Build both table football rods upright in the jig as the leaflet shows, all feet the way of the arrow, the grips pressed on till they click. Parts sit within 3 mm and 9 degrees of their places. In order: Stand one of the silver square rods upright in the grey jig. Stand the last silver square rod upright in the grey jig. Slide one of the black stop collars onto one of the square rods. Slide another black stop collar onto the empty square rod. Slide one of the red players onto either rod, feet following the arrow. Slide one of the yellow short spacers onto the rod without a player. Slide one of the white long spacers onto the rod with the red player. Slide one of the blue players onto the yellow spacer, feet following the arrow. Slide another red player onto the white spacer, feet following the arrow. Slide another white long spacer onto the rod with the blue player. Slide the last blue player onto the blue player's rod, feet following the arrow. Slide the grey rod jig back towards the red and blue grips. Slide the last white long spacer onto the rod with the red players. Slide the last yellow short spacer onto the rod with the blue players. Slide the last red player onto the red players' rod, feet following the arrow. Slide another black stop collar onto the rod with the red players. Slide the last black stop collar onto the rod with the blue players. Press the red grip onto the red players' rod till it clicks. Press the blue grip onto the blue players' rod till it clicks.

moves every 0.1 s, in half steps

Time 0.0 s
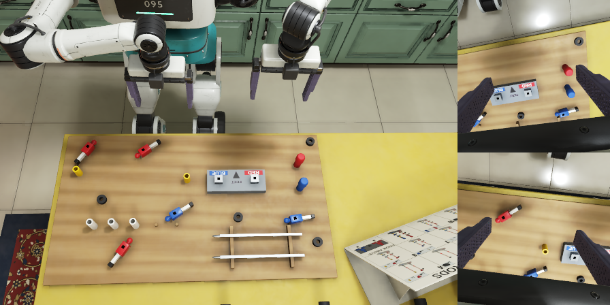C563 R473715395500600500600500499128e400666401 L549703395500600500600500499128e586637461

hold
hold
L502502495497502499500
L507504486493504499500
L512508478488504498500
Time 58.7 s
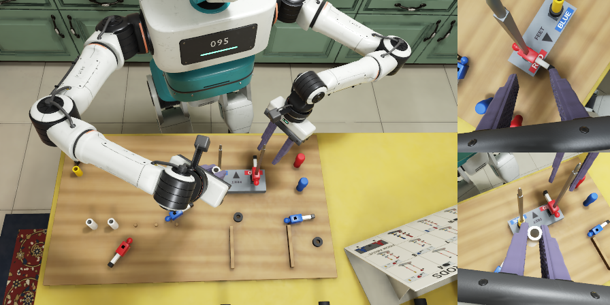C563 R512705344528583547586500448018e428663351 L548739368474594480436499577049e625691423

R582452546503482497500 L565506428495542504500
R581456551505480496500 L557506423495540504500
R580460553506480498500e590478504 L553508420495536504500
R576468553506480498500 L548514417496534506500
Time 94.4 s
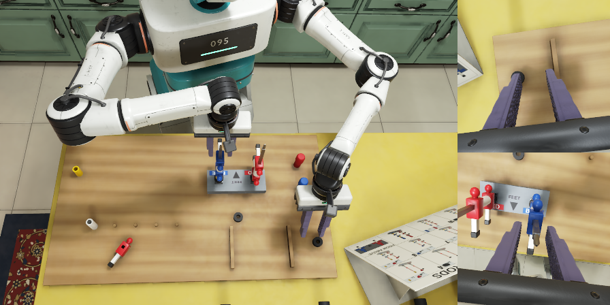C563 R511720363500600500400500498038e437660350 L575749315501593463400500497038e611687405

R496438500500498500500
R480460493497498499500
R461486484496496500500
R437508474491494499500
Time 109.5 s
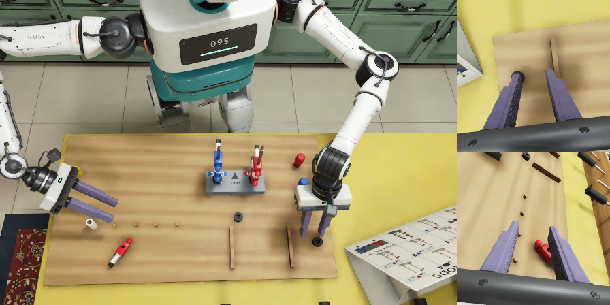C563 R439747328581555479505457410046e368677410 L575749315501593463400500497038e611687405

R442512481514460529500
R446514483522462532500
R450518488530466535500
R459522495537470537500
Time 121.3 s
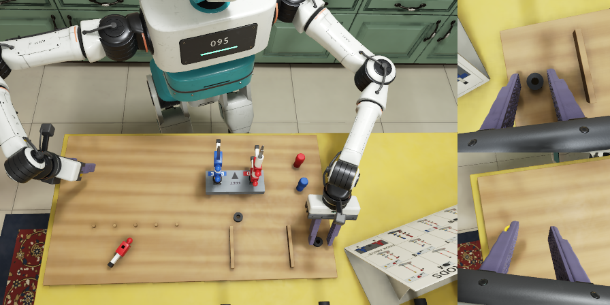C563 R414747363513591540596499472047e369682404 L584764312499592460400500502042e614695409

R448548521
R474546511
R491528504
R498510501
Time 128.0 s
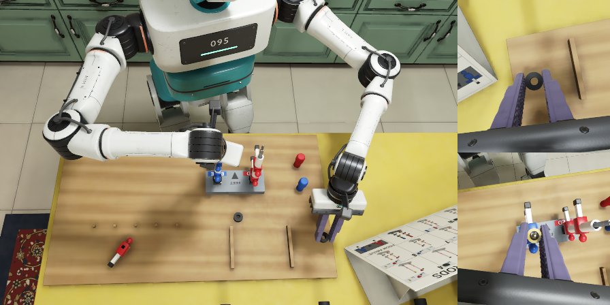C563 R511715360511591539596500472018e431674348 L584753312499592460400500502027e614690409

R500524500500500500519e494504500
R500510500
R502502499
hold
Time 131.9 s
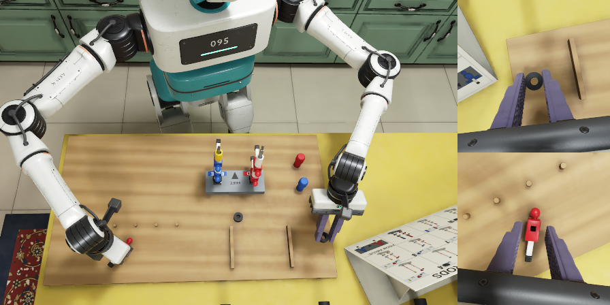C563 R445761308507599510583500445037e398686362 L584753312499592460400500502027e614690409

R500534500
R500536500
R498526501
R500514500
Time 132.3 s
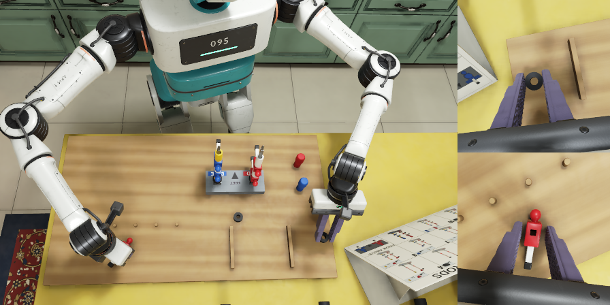C563 R445768308507599510583500445037e398688362 L584753312499592460400500502027e614690409

hold
hold
R500500500500500500464
hold
hold
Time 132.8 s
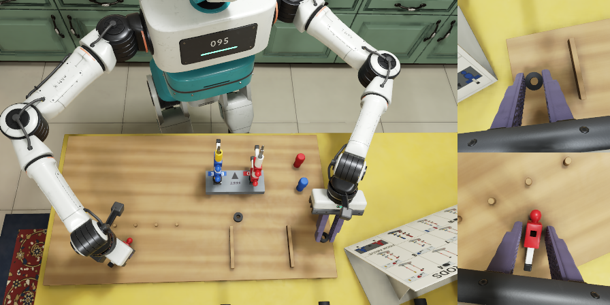C563 R445769308507599510583500445031e398688362 L584753312499592460400500502027e614690409

hold
hold
hold
R500494500
R500470500
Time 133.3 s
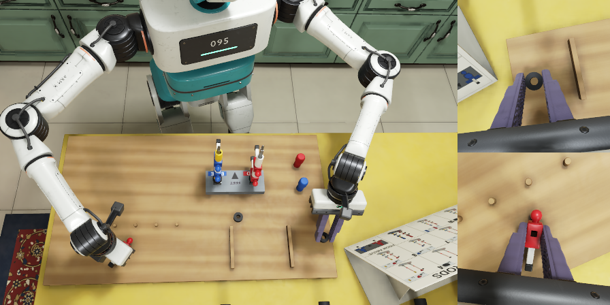C563 R445768308507599510584500445022e398688362 L584753312499592460400500502027e614690409

R500444500
R500432500
R500436500
R500462500
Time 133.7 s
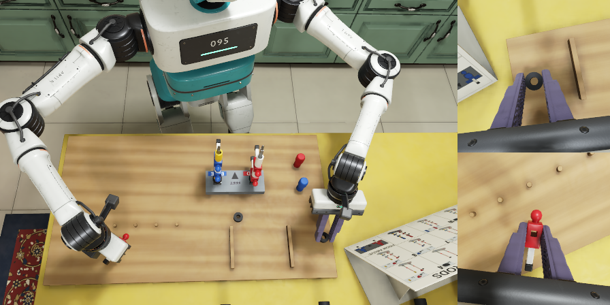C563 R445754308507599510583500445022e397684362 L584753312499592460400500502027e614690409

R500488500
hold
hold
R518490501500512500500
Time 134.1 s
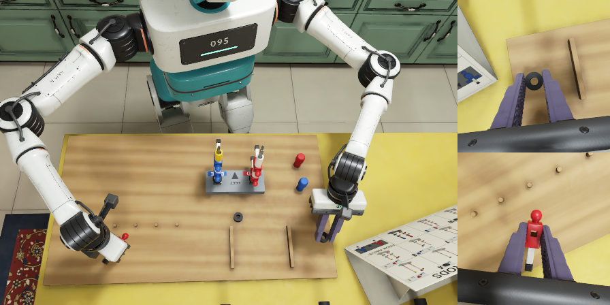C563 R445753308507599510583500444022e397684362 L584753312499592460400500502027e614690409

R538476504500526500500
R559462506498540501500 L500500500
R573452509500552500500
R585446512501560497500
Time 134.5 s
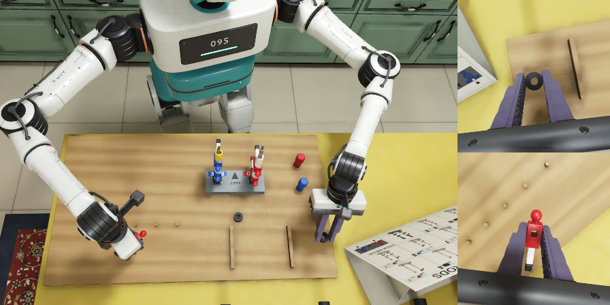C563 R459745309510599507560500420022e400681360 L584753312499592460400500502027e614690408

R590442515501564497500
R589440517501566497500
R590438519501566497500
R590436524501566497500
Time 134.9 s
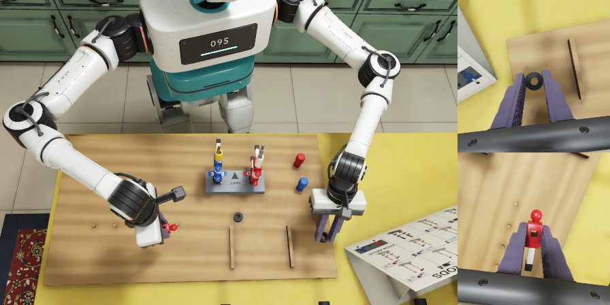C563 R479731313513599502514500401022e408676356 L584753312499592460400500502027e614690408

R587436527501566497500
R585438532500564496500e546460485
R584438537498562496500e547454489
R582440542498562496500e553454491
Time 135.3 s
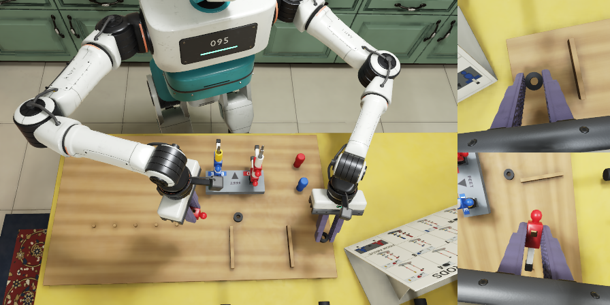C563 R498717321514599494467499406022e418668353 L584753312499592460400500502027e614690408

R579442545499562498500
R577444550501562497500
R577446555501562497500
R575450560500562500500
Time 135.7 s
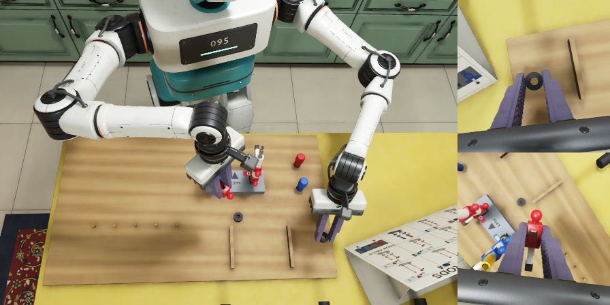C563 R512707330512599489432500427022e432658352 L584753312499592460400500502027e614690408

R572454565501562502500
R571460572503562501500
R568466576504562498500
R562476576504558498500
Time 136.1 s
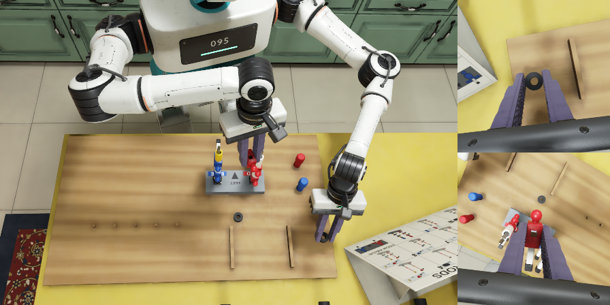C563 R528698346505599486406500466022e451647356 L584753312499592460400500502027e614690408

R553488571504552500500
R539504558504540500500
R525518539502526499500
R512526519502514499500
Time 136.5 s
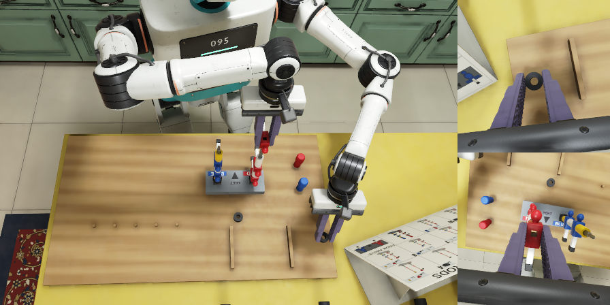C563 R537699359500599487400500497022e463643360 L584753312499592460400500502027e614690408

R503526507
R501524502
R499522498
Re498498501
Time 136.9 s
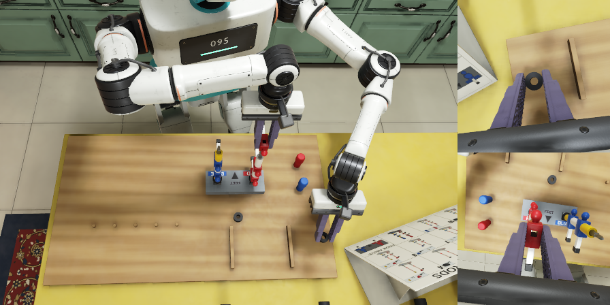C563 R538704359500599488400500498022e463645359 L584753312499592460400500502027e614690408

R500504500
hold
hold
R500514500
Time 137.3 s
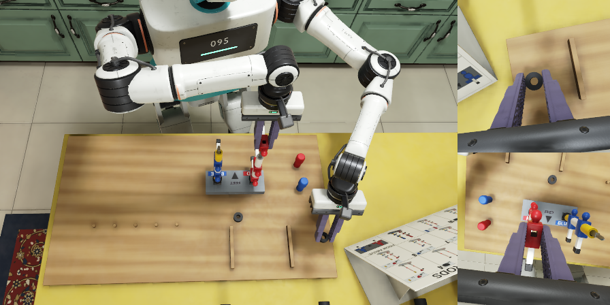C563 R538704360500599488400500498022e463644360 L584753312499592460400500502027e614690409

R500530500
R499548498
R499556498
R500548500
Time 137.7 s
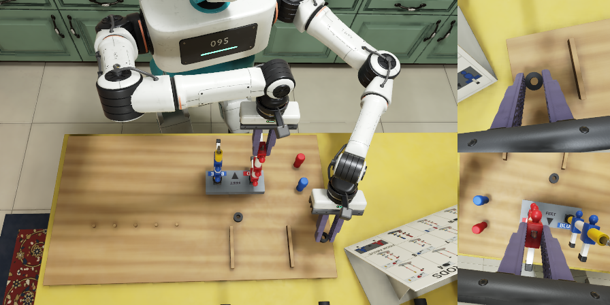C563 R538715359500599488400500498022e463648357 L584753312499592460400500502027e614690409

R500532500500500500517
R500518500
hold
hold
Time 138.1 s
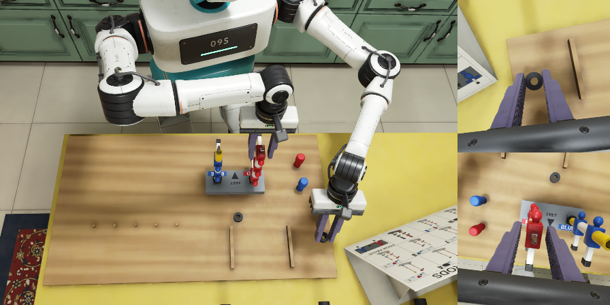C563 R538718359500599488400500498039e463650356 L584753312499592460400500502027e614690409

hold
hold
R500470504
R500442506 L500496500
R499422509 L500472500
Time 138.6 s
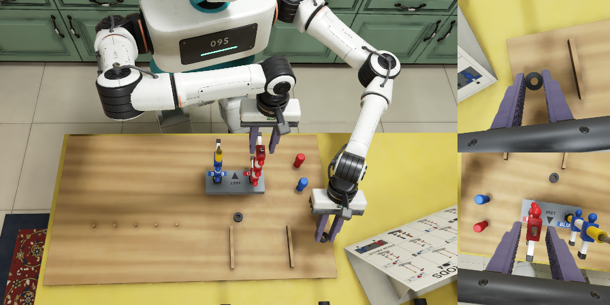C563 R538712360500599488400500498039e463648358 L584753312499592460400500502027e614690408

R499420509500500500516 L498444501
R493436499506504500500 L492418508
R487460484513510501500 L485404515
R473482461524518501500 L470406527
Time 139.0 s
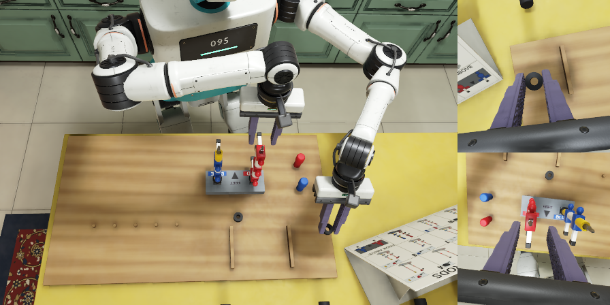C563 R536697359500600495400500503053e462643360 L582734314499591459400500502027e615683409

R462498444534524499500 L458414541
R455518432541530494500 L449422549
R457534427544534491500 L442428554
R465554432539534490500 L438436560
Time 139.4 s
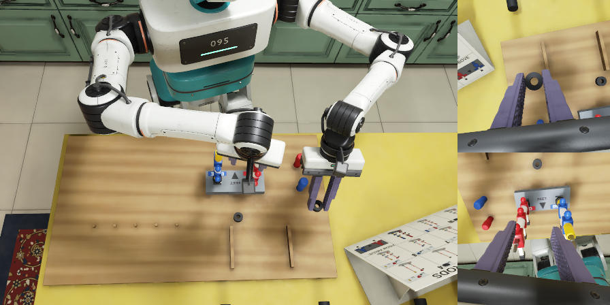C563 R526702344508596525404501527055e454653353 L570717326499591459400500502027e616675411

R476574441533530491500 L435442563
R487590453525524492500 L433446564
R496598465517520493500 L430450566e488460498
R503604477511518495500 L429454568
